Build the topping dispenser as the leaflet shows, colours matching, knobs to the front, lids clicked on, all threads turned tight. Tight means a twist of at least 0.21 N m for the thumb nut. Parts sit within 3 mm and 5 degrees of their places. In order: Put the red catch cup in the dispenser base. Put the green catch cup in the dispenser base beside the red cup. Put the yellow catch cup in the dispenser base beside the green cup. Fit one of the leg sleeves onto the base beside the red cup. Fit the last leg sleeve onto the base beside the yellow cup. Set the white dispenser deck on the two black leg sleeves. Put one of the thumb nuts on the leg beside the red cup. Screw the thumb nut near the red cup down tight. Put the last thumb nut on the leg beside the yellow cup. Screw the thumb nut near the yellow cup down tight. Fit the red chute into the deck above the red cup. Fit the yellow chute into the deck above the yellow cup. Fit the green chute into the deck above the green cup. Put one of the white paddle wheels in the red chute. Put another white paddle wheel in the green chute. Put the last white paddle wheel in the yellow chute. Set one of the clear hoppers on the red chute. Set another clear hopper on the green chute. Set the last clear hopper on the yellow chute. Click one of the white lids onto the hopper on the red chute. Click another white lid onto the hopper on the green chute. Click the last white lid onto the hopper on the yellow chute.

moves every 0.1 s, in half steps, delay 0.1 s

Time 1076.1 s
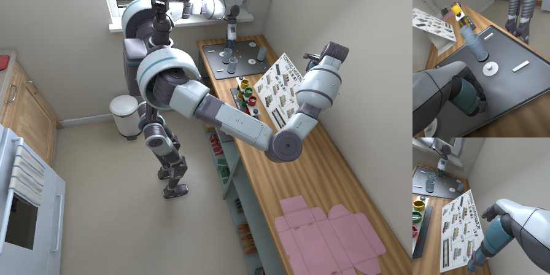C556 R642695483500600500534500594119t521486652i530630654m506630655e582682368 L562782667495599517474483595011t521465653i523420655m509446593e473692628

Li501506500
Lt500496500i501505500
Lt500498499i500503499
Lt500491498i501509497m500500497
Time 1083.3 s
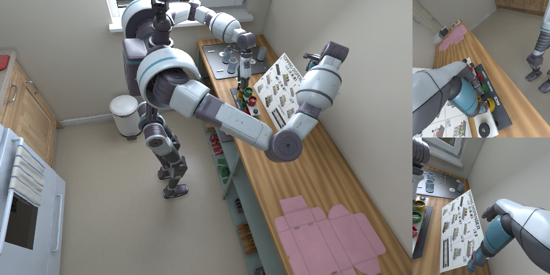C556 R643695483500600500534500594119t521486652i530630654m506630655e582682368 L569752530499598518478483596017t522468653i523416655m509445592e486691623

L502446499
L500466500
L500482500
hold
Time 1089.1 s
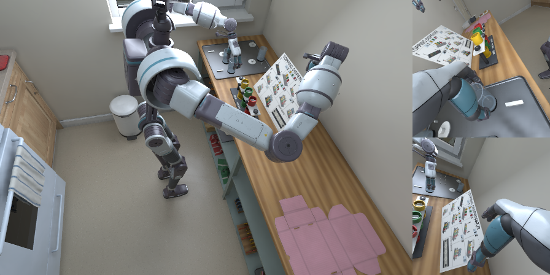C556 R643695483500600500534500594119t521486652i530630654m506630655e582682368 L564770598500600500448500586060t521482653i530402655m506402655e446687634

Lt500496500i500506500m500505500
Lt500496500i500506500m500505500
Lt500500499i500501500m500501500
Lt500494499i500503499m500501499
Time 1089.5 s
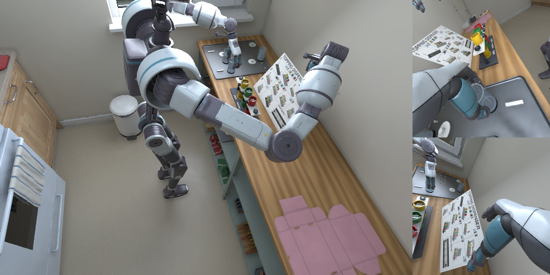C556 R642695483500600500534500594119t521486652i530630654m506630655e582682368 L564770598500600500448500586052t521480654i530408655m506407655e446687634

Lt501488499i500506499m500502499
Lt501485498i500509498m500504499
L500496500
L500480500t501485498i500511498m500506499
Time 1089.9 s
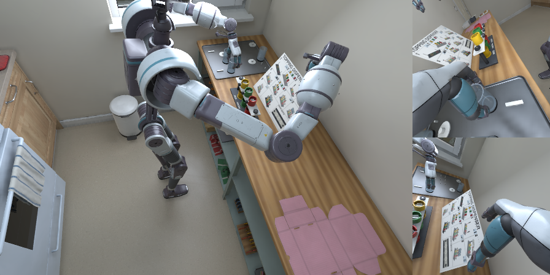C556 R642695483500600500534500594119t521486652i530630654m506630655e582682368 L564770598500600500448500586050t522478653i530408655m506407654e446687634

L501458497
L504430488500502500500m500506499e498472505
L505408474e500466506
L509400458e506470504
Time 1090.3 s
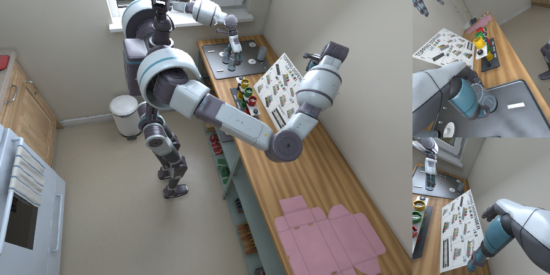C556 R642695483500600500534500594119t521486652i530630654m506630655e582682368 L564762597500600500449500586050t522478653i530409655m506407655e445684635

L512410442e514480503
L516420425500502500500e526488501
L518434414e536494499
L521444404498502501500e543500496
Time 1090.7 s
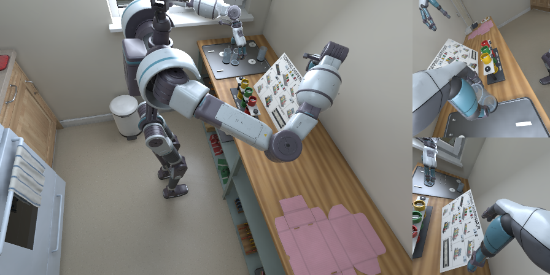C556 R642695483500600500534500594119t521486652i530630654m506630655e582682368 L566742585500600501450500586050t522478653i530409655m506407655e448679635

L523454399498502501500e552500495
L523464394e559502492
L523472393e562506489
L523476393498502501500e567510485
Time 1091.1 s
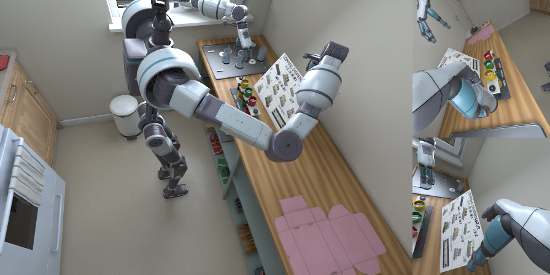C556 R642695483500600500534500594119t521486652i530630654m506630655e582682368 L571732564500600501451499587050t522478653i530409655m506407655e459679634

L523480393e572508481
L522486391497502499500e575510477
L522486391499502498500e578510474
L522486391e582508468
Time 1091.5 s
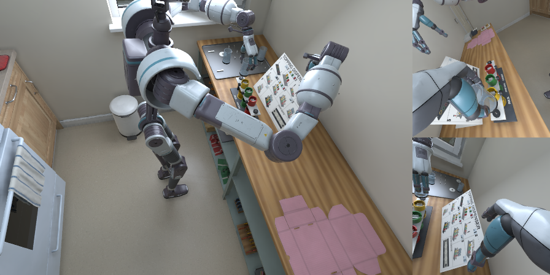C556 R642695483500600500534500594119t521486652i530630654m506630655e582682368 L576728541499600500451500587050t522478653i530409655m506407655e474681630

L522486391499502498500e582508464
L522484391e585506460
L522490391498502501500e586508456
L522502391498502501500e584512450
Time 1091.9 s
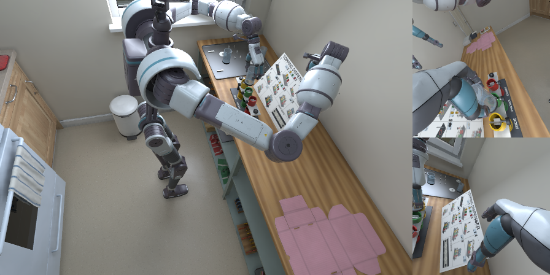C556 R642695483500600500534500594119t521486652i530630654m506630655e582682368 L580725518500600501453500588050t522478653i530409655m506407655e492682623

L521512400499502498500e574514448
L513530428e548520462
L507536463
L502526489
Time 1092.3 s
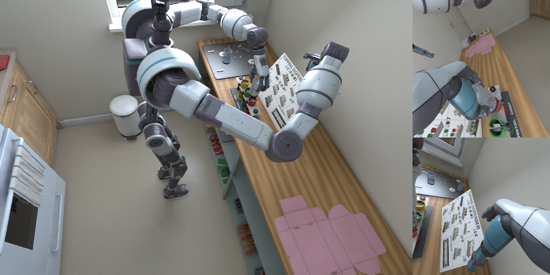C556 R643695483500600500534500594119t521486652i530630654m506630655e582681368 L584728497499600501454499589050t522478653i530409655m506407655e508685613

hold
hold
hold
L499510498501500497500
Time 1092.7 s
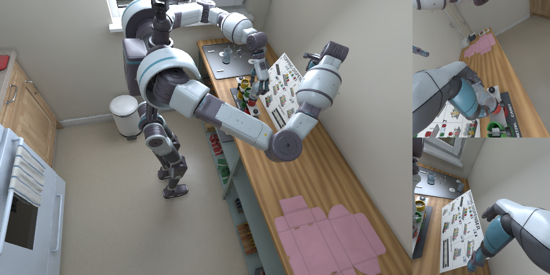C556 R642695483500600500534500594119t521486652i530630654m506630655e582681368 L585731496500600500453500589050t522478653i530409655m506407655e508687612

L499516498
L497518499501500497500
L501516502
L499516503
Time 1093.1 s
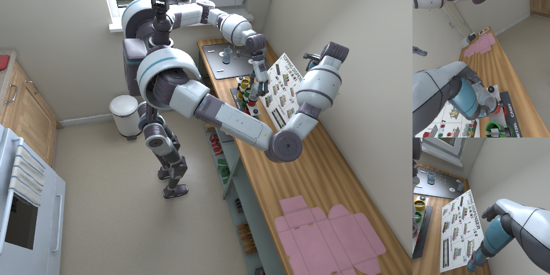C556 R643695483500600500534500594119t521486652i530630654m506630655e582682368 L585734495502600501453500589050t522478653i530409655m506407655e508688611

L500514500
L499508498
hold
hold
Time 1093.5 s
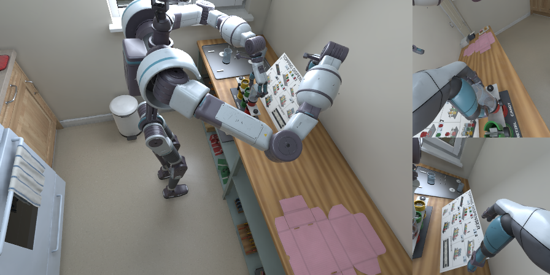C556 R642695483500600500534500594119t521486652i530630654m506630655e582682368 L585736496502600501453500589050t522478653i530409655m506407655e508690611

hold
Lt500489499i499507499m501504499
Lt500496500i500502500m500501500
Lt500501500i500499500m500499500
hold
L501504502t500501500i500499500m500499500
Li500499500m500499500
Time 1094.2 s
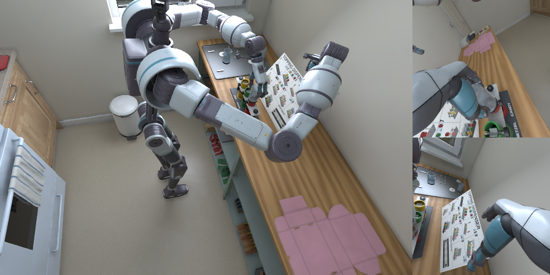C556 R642695483500600500534500594119t521486652i530630654m506630655e582682368 L585736495502600501453500589053t521480653i530407655m506406655e508690611

Lt500503500i500497500m500497500
Lt500506500i500492500m500493500
hold
Lt500503500
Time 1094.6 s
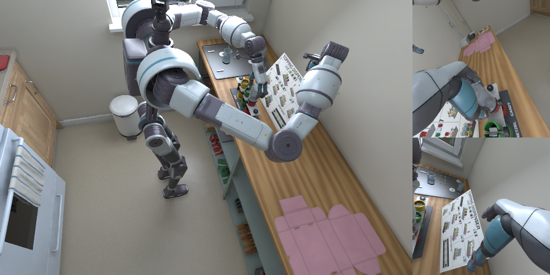C556 R642695483500600500534500594119t521486652i530630654m506630655e582682368 L585737496502600501453500589059t521483653i530404655m506403655e507690611

hold
hold
L500496500
L500482500
L500462500t500501500i500499500m500499500
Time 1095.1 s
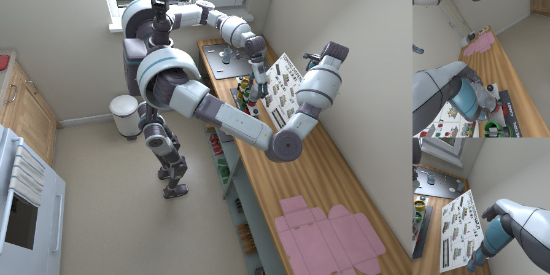C556 R642695483500600500534500594119t521486652i530630654m506630655e582682368 L585736496502600501453500589067t521486653i530399655m506399655e507690611

L500438500i500498500m500498500
L501420502
L507410519500494500500t500501500e504448511
L511416541501488502500e490446519
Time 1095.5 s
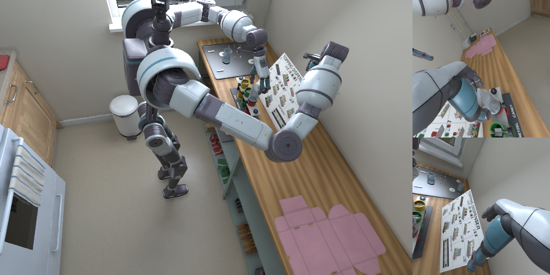C556 R642695483500600500534500594119t521486652i530630654m506630655e582681368 L585724496502600501453500588069t521487653i530398655m506397655e509684612

L519444572501484502500e468464529
L526480595500484500500e451486534
L529510609498484501500e444502537
L531522608498482501500e444504532
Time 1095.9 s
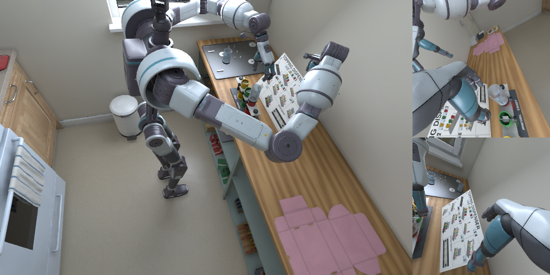C556 R642695483500600500534500594119t521486652i530630654m506630655e582682368 L588712509501600501445500583070t521487653i530397655m506397655e503677618

L530530606500482500500
L529532602502482499500
L529536602503484501500
L529536602500484500500
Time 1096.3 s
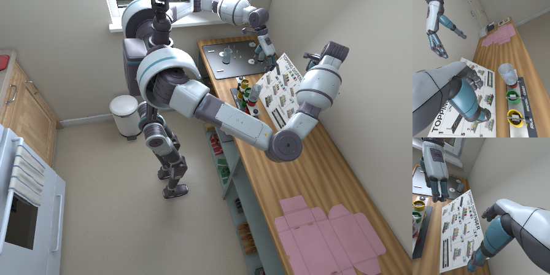C556 R643695483500600500534500594119t521486652i530630654m506630655e582681368 L595718532501600501434500575070t521487653i530397655m506397655e492678624

L530534604500482500500
L530534604502482499500e469500514
L530534604502482499500
L529534602502482499500
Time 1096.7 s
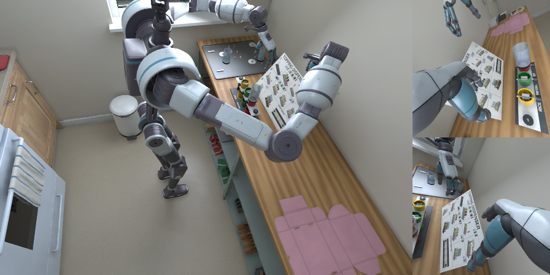C556 R642695483500600500534500594119t521486652i530630654m506630655e582682368 L601725554500600501425500567070t521487653i530397655m506397655e484680627

L527534603500482500500
L529532602500484500500
L529534602502484499500e490504502
L529536602502482499500e494502502
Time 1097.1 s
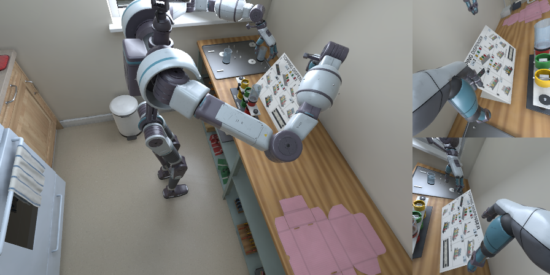C556 R642695483500600500534500594119t521486652i530630654m506630655e582682368 L607732576500600500418500557070t521487653i530397655m506397655e480682628

L529534602502482499500e498504501
L529534602502482499500e503510497
L530532604502482499500e507510495
L530532604502482499500e512508493
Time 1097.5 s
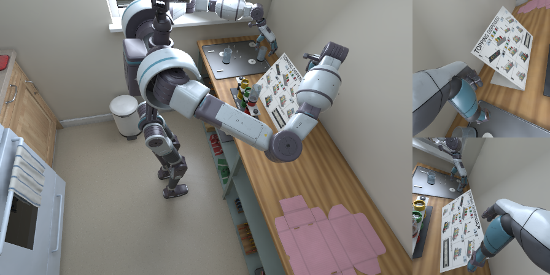C556 R642695483500600500534500594119t521486652i530630654m506630655e582682368 L614740598500600500411500546070t521487653i530397655m506397655e480683628

L526538601500484500500e518512491
L528534601501484497500e523510487
L529534602502482499500e528510485
L529536596502482499500e536512482
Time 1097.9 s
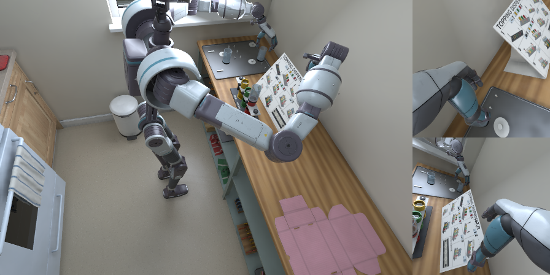C556 R643695483500600500534500594119t521486652i530630654m506630655e582682368 L620747620500600499406500534070t521487653i530397655m506397655e484685626

L521542571502488499500
L515532544502492499500
L508516521
L501506504
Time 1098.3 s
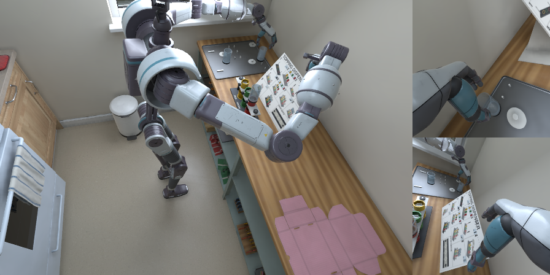C556 R643695483500600500534500594119t521486652i530630654m506630655e582682368 L624755636500600499403500525070t521487653i530397655m506397655e490688622

L499500498
hold
L500504500
L502518499
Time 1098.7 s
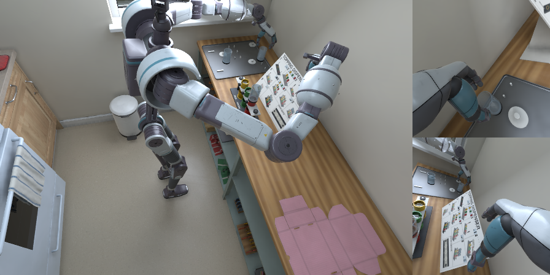C556 R642695483500600500534500594119t521486652i530630654m506630655e582682368 L624755637500600500403500524070t521487653i530397655m506397655e491689622

L502534499
L500548500
L499552503
L500548500
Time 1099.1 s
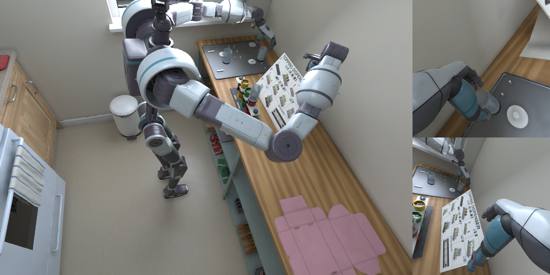C556 R643695483500600500534500594119t521486652i530630654m506630655e582682368 L625762637500600500403500524070t521487653i530397655m506397655e492692620

L500540500
L500524500
hold
hold
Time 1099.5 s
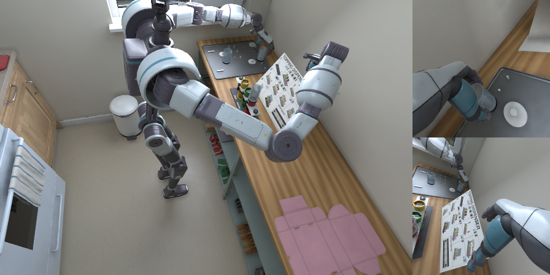C556 R643695483500600500534500594119t521486652i530630654m506630655e582682368 L625770637500600500403500525070t521487653i530397655m506397655e493696618

Lt500498500i500502500m500502500
Lt500495500i500505500m500505500
Lm500505500
Lt500496500i500505500m500505500
